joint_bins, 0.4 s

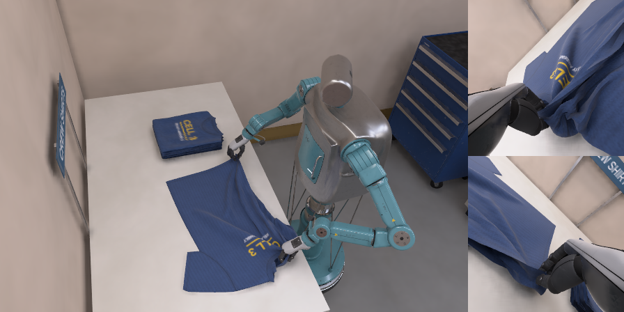R joints -1 38 -17 129 15 -75 35, 391 -256 865, 0 0 -100, 100 1 0, 0, tips 15 38 124, 21 53 126, 3 52 124. L joints -27 49 -4 130 14 -54 40, 324 325 825, 1 0 -100, -100 0 -1, 0, tips 5 -46 121, 21 -47 124, 6 -67 131. Torso joints 351. Base. Camera 824 1092 2258, -21 -68 -70, -96 26 4

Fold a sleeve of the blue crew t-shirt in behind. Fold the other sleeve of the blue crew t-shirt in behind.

112 131 131 139 122 131 133 0 128 128 128 128 128 128 128 128 128 112 129 133 134 121 133 133 0 128 128 128 128 128 128 128 128 128 128 128 128 128
